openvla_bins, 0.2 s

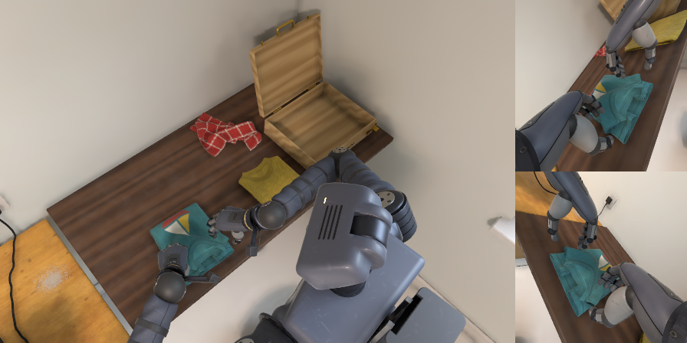R -95 192 1303, -15 53 84, -94 -33 4, 46, tips 15 17 124, 21 77 125, 4 78 125, -12 78 122, -28 80 109. L -209 267 1246, -5 47 88, 12 88 -46, 46, tips 15 -16 124, 21 -77 125, 4 -77 125, -12 -78 122, -28 -79 110. Base. Camera 1266, 4 -57 -82

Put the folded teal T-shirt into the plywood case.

122 127 131 125 135 130 122 128 128 128 128 128 128 128 128 128 128 128 128 128 128 128 125 125 134 123 127 125 123 128 128 128 128 128 128 128 128 128 128 128 128 128 128 128 128 128 128
